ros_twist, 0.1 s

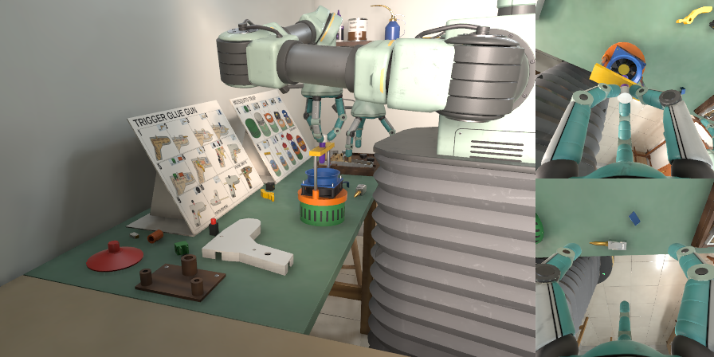R 398 -313 130, 0 0 -100, -31 -95 0, 131, tips 0 -73 146, 63 37 147, -64 36 147. L 407 -57 208, 1 -3 -100, 94 -34 1, 17, tips 0 16 146, 13 -8 146, -15 -9 146. Base. Camera -61 838 385, 55 -79 -27, -82 -57 -3

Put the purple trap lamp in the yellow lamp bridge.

right_twist: {linear: {x: 0.000, y: 0.000, z: 0.000}, angular: {x: 0.00, y: 0.00, z: 0.00}}
right_gripper: {position: 0.131}
right_thumb: {thumb_x: 0.000, thumb_y: 0.000, thumb_z: 0.000}
right_index: {index_x: 0.000, index_y: 0.000, index_z: 0.000}
right_middle: {middle_x: 0.000, middle_y: 0.000, middle_z: 0.000}
left_twist: {linear: {x: -0.002, y: -0.001, z: -0.026}, angular: {x: 0.00, y: 0.00, z: 0.00}}
left_gripper: {position: 0.002}
left_thumb: {thumb_x: 0.000, thumb_y: 0.021, thumb_z: 0.013}
left_index: {index_x: 0.029, index_y: -0.013, index_z: 0.021}
left_middle: {middle_x: -0.031, middle_y: -0.015, middle_z: 0.013}
cmd_vel: {linear: {x: 0.000, y: 0.000}, angular: {z: 0.00}}
